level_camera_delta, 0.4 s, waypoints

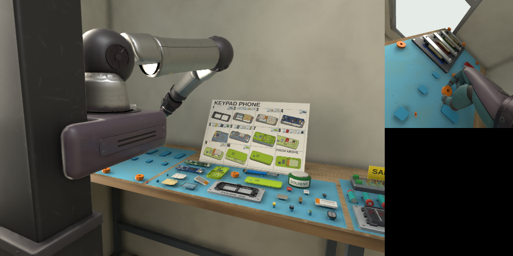R -170 236 1072, 0 100 0, -97 0 26, 12, tips 16 29 124, 15 66 125, 6 45 63, -10 43 56, -22 41 51. Base. Camera 1130, 0 17 99, 100 -2 0

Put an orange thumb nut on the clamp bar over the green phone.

R499500500500500500488t501515496i503484495r500500500l500500500 B480611500
